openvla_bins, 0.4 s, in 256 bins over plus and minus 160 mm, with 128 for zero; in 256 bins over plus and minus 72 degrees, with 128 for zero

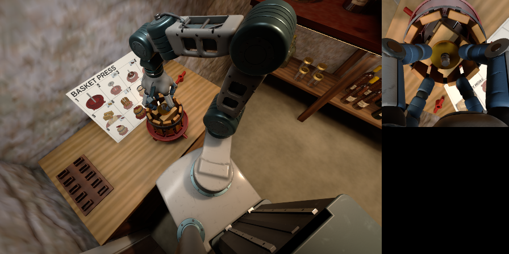R -118 -104 651, -1 47 88, -65 -67 35, 59, tips 0 -40 157, 39 0 157, 0 39 157, -39 0 157. Base. Camera 738, 0 -47 -88

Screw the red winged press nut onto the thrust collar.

132 103 136 127 130 133 59 128 134 126 119 128 125 128 118 125 136 128 125 128 128 128
